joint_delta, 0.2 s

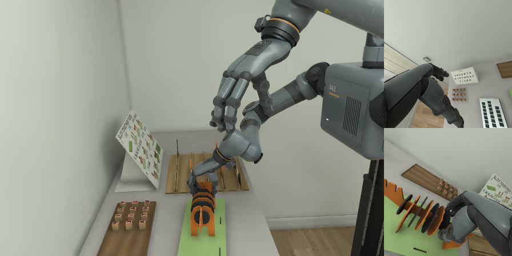R joints 46 36 -67 106 19 -91 94, 570 -55 132, 1 -1 -100, 94 -34 1, 46, tips 17 15 124, 26 78 125, 6 77 125, -15 72 121. L joints 99 96 -66 95 -95 91 -134, 539 333 533, 0 0 -100, -91 -42 0, 96, tips 17 13 122, 29 -106 123, 6 -107 125, -18 -107 121. Torso joints 771. Base. Camera 686 844 701, -9 -94 -34, -99 11 -4

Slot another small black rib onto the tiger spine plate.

R493495492489489511504485t500503500i500498500m500501500r500500500
